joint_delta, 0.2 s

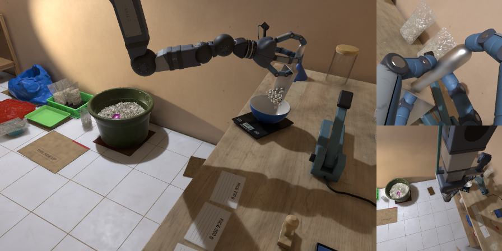R joints -29 5 107 0 -30 90, 499 277 1075, 87 48 -13, 49 -87 0, 13, tips 0 -15 146, 50 0 146, 0 14 146, -50 0 146. Torso joints 448. Base. Camera 585 -694 1410, -36 74 -57, 88 47 4

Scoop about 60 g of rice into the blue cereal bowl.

R500459491500610502488t503521487i461501488m500469478r532501491 B500500500
